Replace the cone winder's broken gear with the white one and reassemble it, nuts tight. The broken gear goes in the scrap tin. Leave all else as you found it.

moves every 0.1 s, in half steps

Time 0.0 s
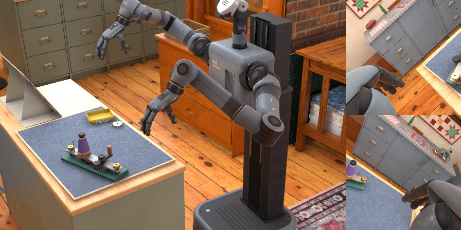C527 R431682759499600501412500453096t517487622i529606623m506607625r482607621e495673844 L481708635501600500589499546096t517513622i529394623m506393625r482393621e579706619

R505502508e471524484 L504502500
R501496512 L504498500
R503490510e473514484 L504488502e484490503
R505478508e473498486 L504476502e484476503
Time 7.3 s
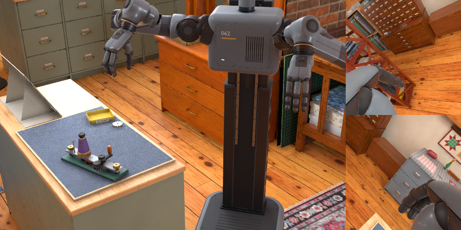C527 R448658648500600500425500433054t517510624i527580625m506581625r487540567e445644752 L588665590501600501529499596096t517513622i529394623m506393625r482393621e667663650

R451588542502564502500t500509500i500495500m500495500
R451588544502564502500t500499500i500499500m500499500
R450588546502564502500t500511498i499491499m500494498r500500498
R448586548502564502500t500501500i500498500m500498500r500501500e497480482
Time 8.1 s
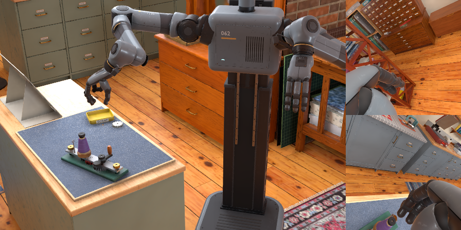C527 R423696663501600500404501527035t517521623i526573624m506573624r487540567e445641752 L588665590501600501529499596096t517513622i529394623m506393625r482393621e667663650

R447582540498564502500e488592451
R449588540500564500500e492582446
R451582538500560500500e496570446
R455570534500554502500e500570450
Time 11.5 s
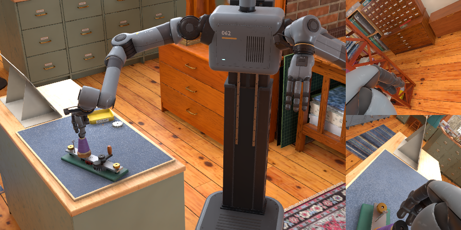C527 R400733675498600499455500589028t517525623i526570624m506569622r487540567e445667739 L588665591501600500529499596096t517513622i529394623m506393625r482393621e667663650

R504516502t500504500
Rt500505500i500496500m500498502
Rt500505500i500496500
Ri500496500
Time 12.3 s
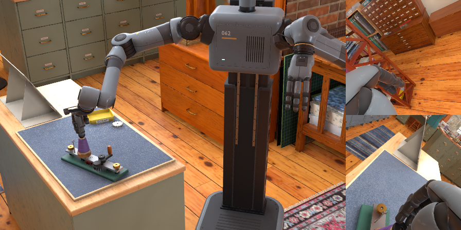C527 R400732675498600500455500589014t517534624i525562625m506567623r487540567e445667739 L588665591501600500529499596096t517513622i529394623m506393625r482393621e667663650

Rt500505500i500501500
Rt500505500m500497501
Rt500505500m500502501
Rt501507497i500495498m500498500r500500499
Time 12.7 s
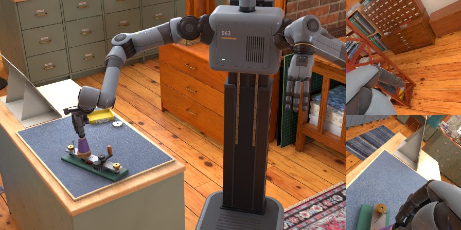C527 R400732675498600500455500589009t517539624i525563625m506568623r487540567e445667739 L588665591501600500529499596096t517513622i529394623m506393625r482393621e667663650

Rt503523489i499487495m500490497r500500497
Rt506536478i498478491m500481493
Rt507539475i498475490m500479492r500500497
Rt507536476m500488495r500500497
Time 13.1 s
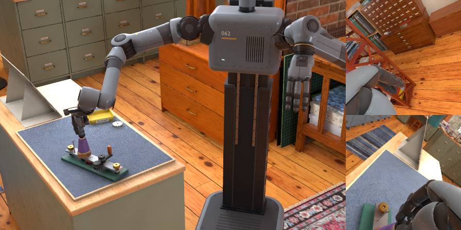C527 R400733674498600499455500589000t515546621i525564625m506554619r487540564e445667738 L588665590501600501529499596096t517513622i529394623m506393625r482393621e667663651

R505514510t508534477m500494497r500500497 L500500504
R505514512r500500497 L498500504
Rr500500497
hold
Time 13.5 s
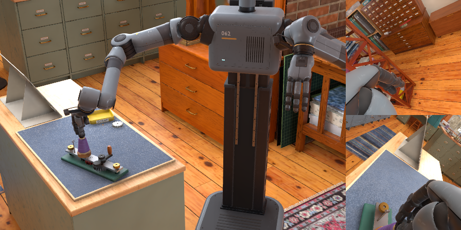C527 R400733674498600498455500589000t515547621i525564625m506554619r487540561e445667739 L588665590501600501529499596096t517513622i529394623m506393625r482393621e667663650

R502500504500500500500i498474489r500501497 B500500500
hold
hold
Rr500501499
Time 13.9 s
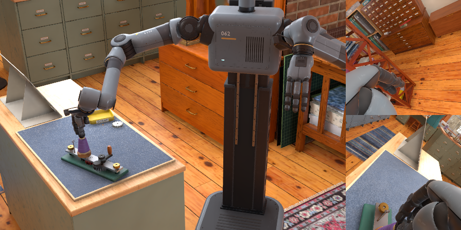C527 R400733674497600499455500589000t515547621i525564625m506554619r487541558e445667738 L587665590501600501529499596096t517513622i529394623m506393625r482393621e667663650

Rt508531480i498475490m500495498
Rt505513492i499487495m500503502r500500502
Rt502486501i500502498m500515504r500499505
Rt502472503i501510499m500520505r500500507
Rt502469503i501512500r500499506
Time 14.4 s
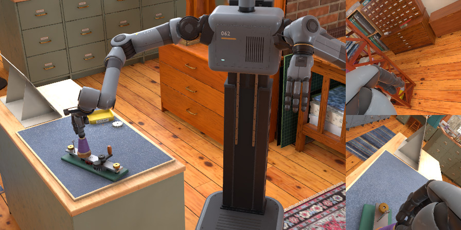C527 R400733674498600499455500589011t517538621i525566624m506564622r487541562e445667739 L587665590501600501529499596096t517513622i529394623m506393625r482393621e667663650

Rt500480502m500513503r500499505
Rt500493500i500504500m500510502
R500506506m500509502
Ri500499500
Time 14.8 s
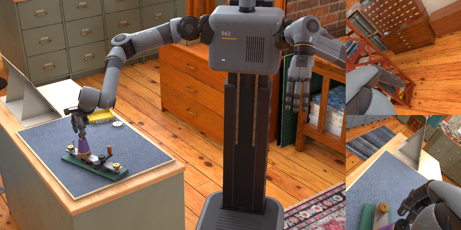C527 R400732674498600499455500589040t517518623i526576625m506574623r487540566e445667738 L588665590501600501529499596096t517513622i529394623m506393625r482393621e667663650

Rm500506502
Rm500504502
Rm500497500
Rm500495499
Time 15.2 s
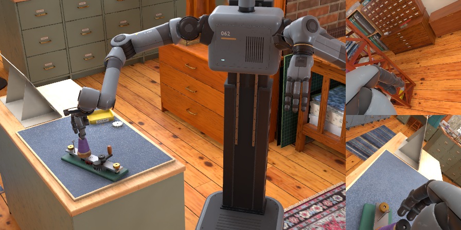C527 R400733674498600499455500589042t517518623i526575625m506579626r487540567e445667738 L587665590501600501529499596096t517513622i529394623m506393625r482393621e667663650

hold
hold
Rm500498499
Rm500498500
R504502504500500498500m500498500
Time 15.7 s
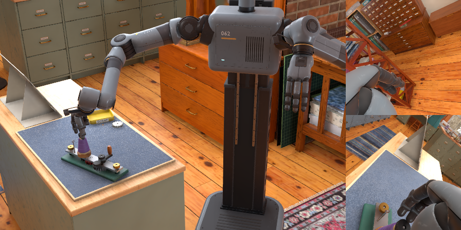C527 R400733674498600499455500589041t517518623i526575625m506576624r487540567e445667739 L587665590501600501529499596096t517513622i529394623m506393625r482393621e667663650

R504502504m500498500
hold
Rm500497499
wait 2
R504500506
R505496510t499501500i500498500m500499500
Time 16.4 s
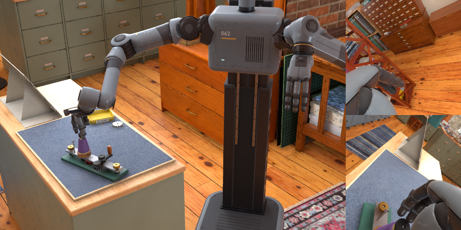C527 R400733674499600499454500589040t517518623i526575625m506575624r487540567e445667739 L587665590501600501529499596096t517513622i529394623m506393625r482393621e667663650

R505492510t500503500m500498500
R503488508t500507500i500496500m500497500r500500499
R500490506t500508499i500496499m500497499r500500498
Rt500499500i500501500m500499500r500500501
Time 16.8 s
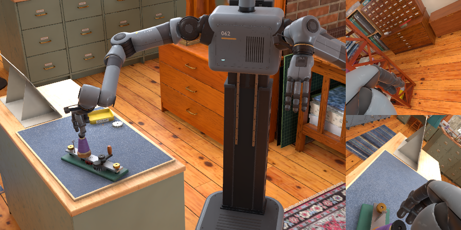C527 R400731675499600499454500589030t517525623i526570624m506572624r487540565e445666740 L588665590501600501529499596096t517513622i529394623m506393625r482393621e667663650

Rt500497500i500502500r500500501
Rt500496501m500501501
Rt500500501i500499500m500500501
R502508506t500504500i500498500m500498500
R502516506t500501500i500499500m500499500
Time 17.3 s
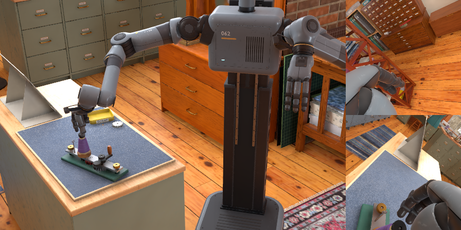C527 R400731675499600499454501589033t517522624i526572624m506572625r487540567e445666739 L588665590501600501529499596096t517513622i529394623m506393625r482393621e667663650

R502520506
R502520504
R502522504t500501500i500499500m500500501
Rt500505500i500496500m500498502
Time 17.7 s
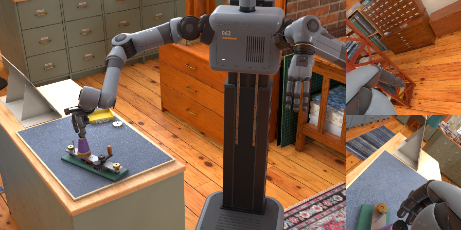C527 R400733675498600499455499589032t517522624i526571624m506570623r487540567e445667739 L588665591501600500529499596096t517513622i529394623m506393625r482393621e667663650

R504520502
Rt500505500i500496500
Rt500504500i500496500m500498502
R504520500t500504500i500496500
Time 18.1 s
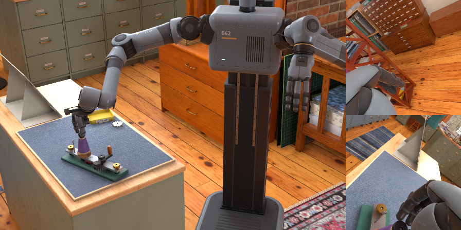C527 R400733675497600500455499589023t517528624i525567624m506569623r487540567e445667739 L588665591501600500529499596096t517513622i529394623m506393625r482393621e667663650

Rt500504500i500496500 L500502500
Rt500504500i500496500m500498502
Rt500504500i500496500
Rt500504500i500495500
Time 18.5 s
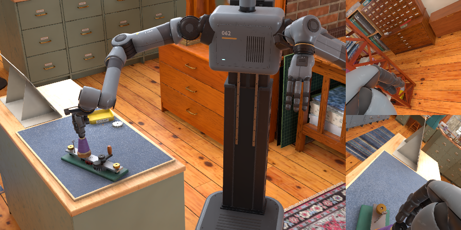C527 R400732675497600500455499589016t517533624i525563625m506569623r487540567e445667739 L588665591501600500529499596096t517513622i529394623m506393625r482393621e667663650

Rt500504500i500499500m500502502
Rt500504500 L496502498
Rt500504500i500500499
Rt500504500
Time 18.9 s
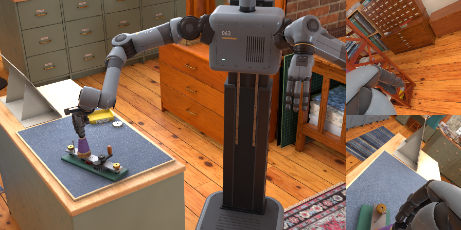C527 R400732675497600500455499589013t517537624i525563625m506569623r487540567e445667739 L588665591501600501529499596096t517513622i529394623m506393625r482393621e667663650

Rt500504500m500502502
R504520502i500499500
Rt501513495i499492498m500496500r500500499
Rt504528485i499483494m500487496r500500497
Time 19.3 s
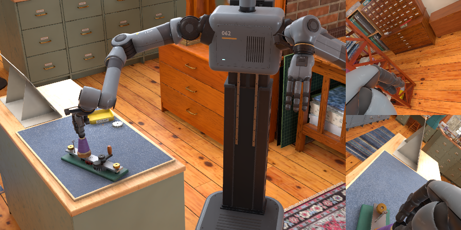C527 R400732675497600500455499589007t517543623i525564625m506570623r487540566e445667739 L588664591501600501529499596096t517513622i529394623m506393625r482393621e667663650

Rt507539474i498475490m500480493
Rt507537475r500500497
Rt508535477m500492497r500500497
R505516512t508533478i498474489r500500497
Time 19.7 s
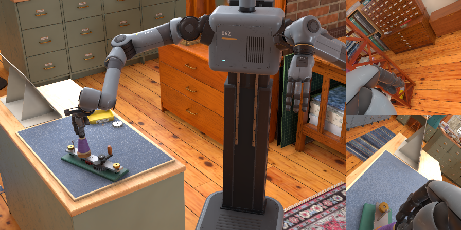C527 R400733674497600499455500589000t515547621i525565625m506556619r487540562e445667738 L588665590501600501528499596096t517513622i529394623m506393625r482393621e667663650

Rm500496498r500500497 L498500506
R502500504500500500500r500500497 B500500500
hold
Rr500501497
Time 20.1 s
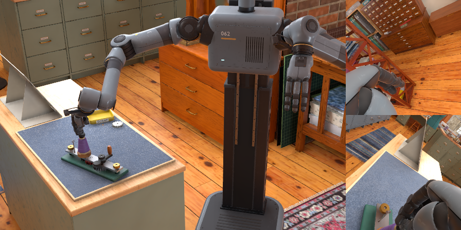C527 R399733673497600499455499589000t515554618i524557623m506559620r487540559e445667738 L587665590501600501528499596096t517513622i529394623m506393625r482393621e667663650

Rt507528481i498480491m500490496
hold
R506498506500500500500r500501499
Rr500502499
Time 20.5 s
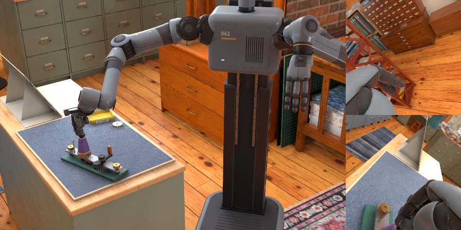C527 R399733673497600499454499589000t515555618i524556623m506559620r487541557e445667738 L587665590501600501528499596096t517513622i529394623m506393625r482393621e667663650

hold
R504500506t507526480i499482492m500490496
R504498504500500500500
Rt507525480m500491497
Ri499483493
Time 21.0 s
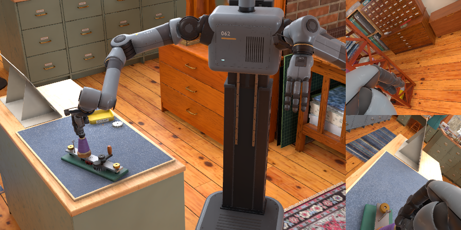C527 R400732673496600499454499589000t515555618i524556623m506560620r486543556e445667738 L587665590501600501528499596096t517513622i529394623m506393625r482393621e667663650

Rt508524480
Rt507524480i499484493m500492497
Rt506518485i499489495m500495499r500499501
Rt502494498i500504501m500506503r500499505
Rt498469504i502519504m500517506r500498506
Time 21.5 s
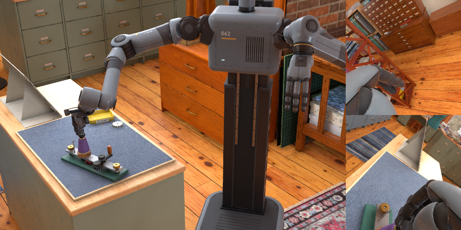C527 R400732673497600499454499589000t515551616i524557624m506561622r487542559e445667738 L587665590501600501528499596096t517513622i529394623m506393625r482393621e667663650

Rt497462504i502523504m500520506r500497507
Rt500468505i502521502m500514503r500499507
R503504508t502484502i501509500m500510502
Rt503496502i500501499m500505501
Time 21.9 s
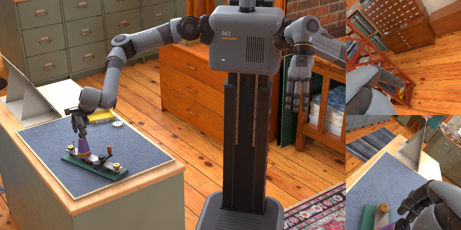C527 R400732673496600499454499589045t515516621i526579627m506576625r487540567e445667738 L588665590501600501528499596096t517513622i529394623m506393625r482393621e667663650

Ri500498499m500503500
Rt501501501
Ri500498499m500502500
Rt500501500
Rm500501500
Rt500501501
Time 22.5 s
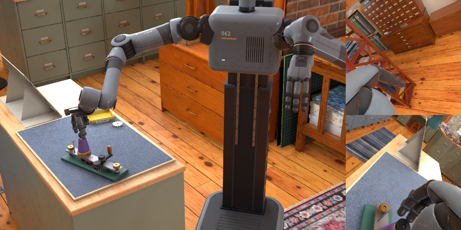C527 R400732673496600499454499589042t516517623i526575625m506576624r487541567e445667738 L588665590501600501528499596096t517513622i529394623m506393625r482393621e667663650

R503504510498500498500m500501500
R503504514498502496500t501500501i500497499
R503500516500502496500
R503494512t501512498i499492498m500495499r500500498
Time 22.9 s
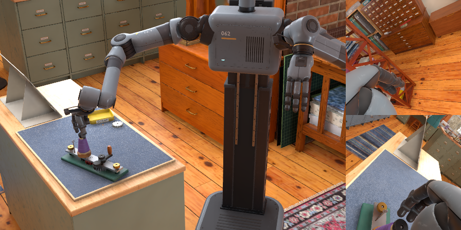C527 R400732675499600499455500589041t517517624i526573624m506576624r487541567e445667739 L587665590501600501528499596096t517513622i529394623m506393625r482393621e667663650

R502490506t502528493i499486497m500487497r500500497
R502494504498500500500t500501500i500501500m500499500r500499500
Rt499493502m500502502
Rm500505502r500500502
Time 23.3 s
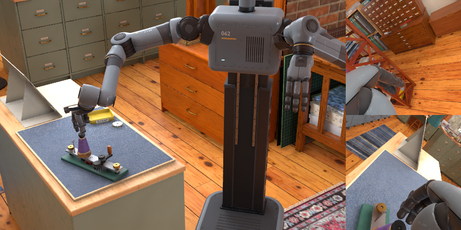C527 R400731675499600498455501589031t517524623i526571624m506573624r487540566e445666740 L587665590501600501528499596096t517513622i529394623m506393625r482393621e667663650

Ri500503501
Rt500498500
hold
R503500508
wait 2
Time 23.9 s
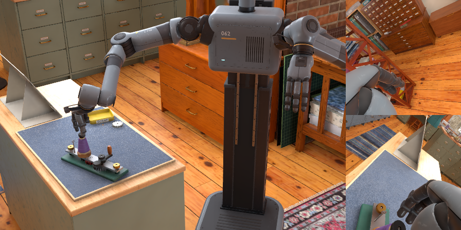C527 R400731675499600498454501589035t517521624i526573625m506573624r487540567e445666740 L587665590501600501528499596096t517513622i529394623m506393625r482393621e667663650

R500502504t500501500i500499500
R500510504m500499500
R502518504
R502520506
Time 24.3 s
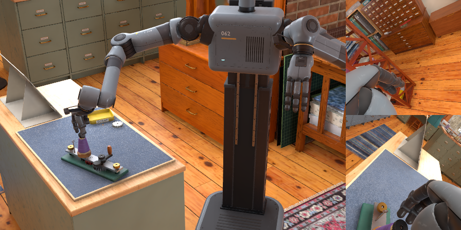C527 R400733675499600499455501589034t517522624i526572625m506572624r487540567e445667740 L587665590501600501528499596096t517513622i529394623m506393625r482393621e667663650

R502518504
R504516504
hold
Rm500498500
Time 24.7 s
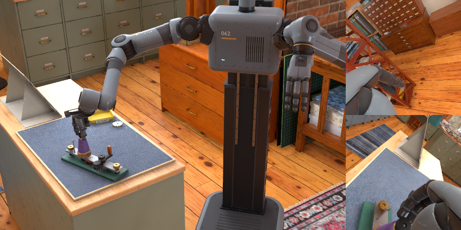C527 R400735675499600499455501589034t517522624i526572625m506573625r487540567e446668739 L587665590501600501528499596096t517513622i529394623m506393625r482393621e667663650

R502500504t500503500i500497500m500499500
Rt500505500i500495500
Rm500499500
Rt500504500i500500499
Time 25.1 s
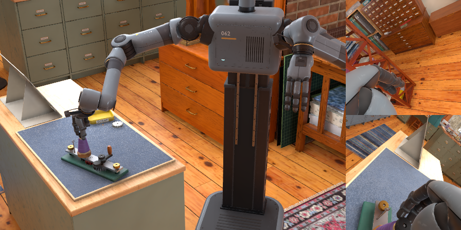C527 R400735675499600498455501589029t517526624i526570625m506574625r487540567e445668739 L587665590501600501528499596096t517513622i529394623m506393625r482393621e667663650

Rt500504500i500501500
hold
Rt500503500
Rt500504500
hold
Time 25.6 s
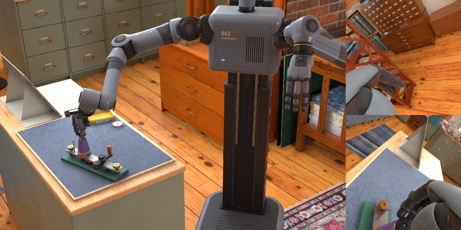C527 R400735675499600498455501589026t517530624i526572625m506574625r487540567e446668739 L587665590501600501528499596096t517513622i529394623m506393625r482393621e667663650

Rt500504500
Rt500504500
hold
Rt500503500
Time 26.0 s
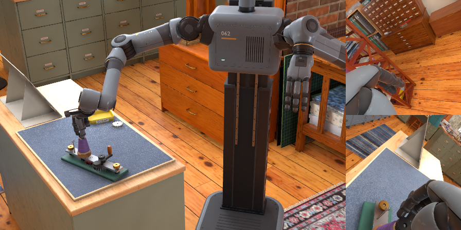C527 R400735675499600498455501589021t517535624i526571625m506574625r487540567e445668739 L587665590501600501528499596096t517513622i529394623m506393625r482393621e667663650

Rt500504500
Rt501507498i500494499m500495499r500500499
Rt503523490i499485496m500486495r500500497
Rt505537479i498477493m500478492
Rt504532483i498481494m500481493r500500497
Rt503528486i499484495m500483494r500500497
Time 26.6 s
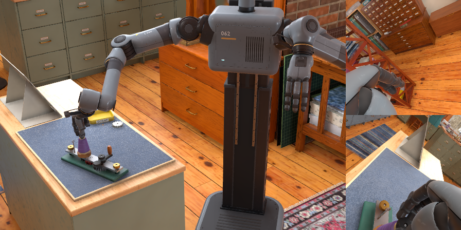C527 R400735675499600498455501589015t517539623i525568625m506573625r487541564e446668739 L587665590501600501528499596096t517513622i529394623m506393625r482393621e667663650

Rr500500497
Rr500500497
Rt504531483i499482494m500480493r500500497
Rt505535480i498480494m500478492
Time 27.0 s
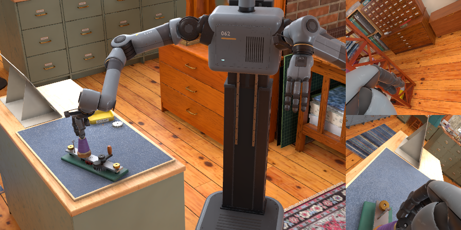C527 R400735675499600498455501589016t517539623i525568624m506573625r487541560e446668739 L587665590501600501528499596096t517513622i529394623m506393625r482393621e667663650

Rt504529485i499484495m500483494
Rt501510497i500495499m500494499r500500501
Rt500499500i500501500m500501500
Rt500499500i500501500m500501500
Rt500499500i500502500m500502500
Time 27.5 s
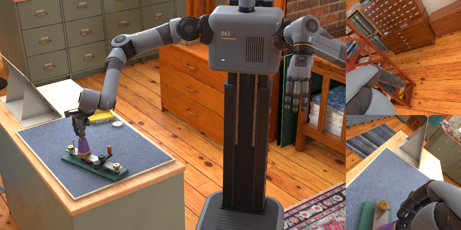C527 R400735675499600498455501589020t517536623i526571625m506575625r487541560e446668739 L587665590501600501528499596096t517513622i529394623m506393625r482393621e667663650

Rt500498500i500502500m500502500
Rt500492500i500505500m500506500r500500501
Rt500482500i501509500m500509500r500500504
Rt500485500i501507500m500506500r500500505
Ri500502500m500501500
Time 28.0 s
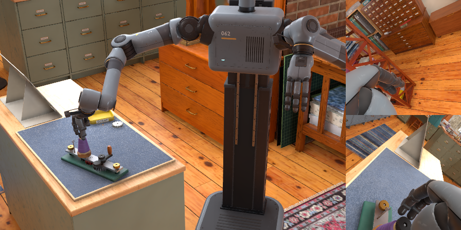C527 R400735675499600498455501589038t517525623i526577625m506582625r487540563e446668739 L587665590501600501528499596096t517513622i529394623m506393625r482393621e667663650

Ri500497500m500497500r500500503
Ri500496500m500495500
Rm500495500
Rm500495500
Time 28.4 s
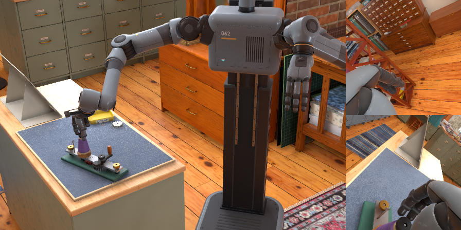C527 R400735675499600498455501589042t517519623i526576625m506579625r487540566e446668739 L587665590501600501528499596096t517513622i529394623m506393625r482393621e667663650

Ri500499500
hold
R502492504
R502482506t500501501i500498500m500497500
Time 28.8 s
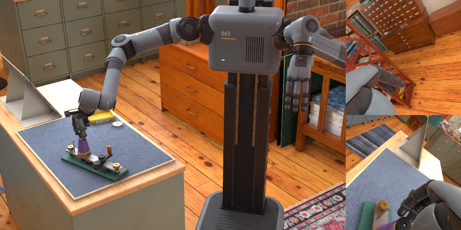C527 R400735675499600498455501589039t517519623i526575625m506576625r487540567e445668739 L587665590501600501528499596096t517513622i529394623m506393625r482393621e667663650

R502480506t500508499i500495499m500495498r500500499
R502484506t501521496i499489498m500489497r500500497
Rt499500500i500499500m500499500r500500501
R500498504t500494501i500503501m500503501r500500501
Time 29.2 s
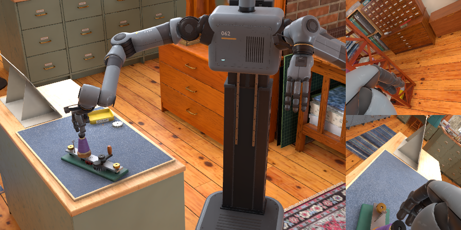C527 R400731675499600498454501589019t517532622i525567624m506568623r487540565e445666740 L588665590501600501528499596096t517513622i529394623m506393625r482393621e667663650

hold
R502500506
hold
Rt500501500i500499500m500499500
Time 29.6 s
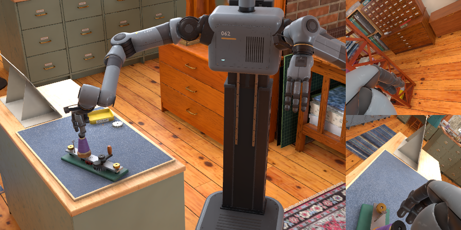C527 R400731675499600498454501589035t517521624i526573625m506573624r487540566e445666740 L587665590501600501528499596096t517513622i529394623m506393625r482393621e667663650

R503506514t500501500
R502514520502500498500
R501520518
R503520510
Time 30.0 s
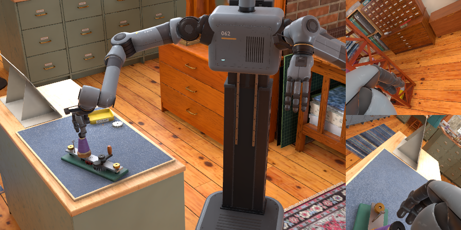C527 R400733677500600499454500589033t517522624i526572625m506572624r487540566e445666741 L587665590501600501528499596096t517513622i529394623m506393625r482393621e667663650

R502514504
hold
hold
Rt500503500i500496500m500498500
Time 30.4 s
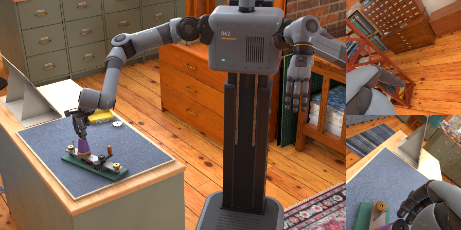C527 R400735677500600499454500589033t517522624i526571625m506572624r487540566e445667741 L587665590501600501528499596096t517513622i529394623m506393625r482393621e667663650

Rt500505500i499494500m500496500
Rm500496500
R502500506t499504500i499494500m500496500
Rt499504500i500499500m500496500
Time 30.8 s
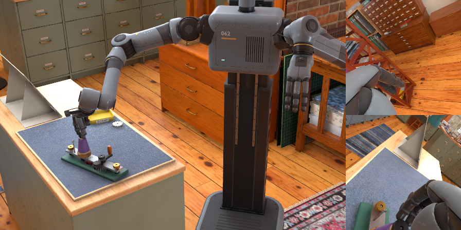C527 R400735677500600499454500589025t517526624i525567625m506568624r487540566e445667741 L587665590501600501528499596096t517513622i529394623m506393625r482393621e667663650

Rm500496500
Rt500499500m500495500
Rm500495500
Rt502517495i499489497m500493497r500500499
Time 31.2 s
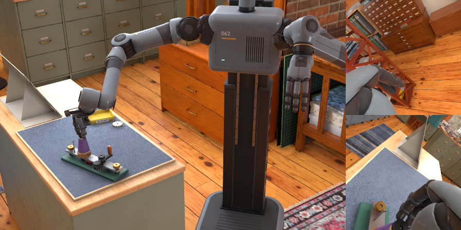C527 R400735677500600499454500589022t517526624i525567625m506564625r487540566e445667741 L587665590501600501528499596096t517513622i529394623m506393625r482393621e667663650

Rt504534487i498481494m500487493r500500497
Rt504534487m500486493
Rt504532487i498482494r500500497
Ri498481493r500500497
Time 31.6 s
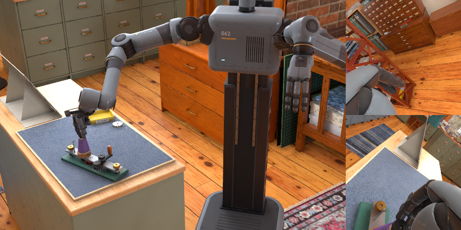C527 R400735677500600499454500589017t516530623i525565625m506562624r487540563e445667741 L587665590501600501528499596096t517513622i529394623m506393625r482393621e667663650

Rt505531487
Rr500500497
hold
Rr500500497
R500500506500494500500
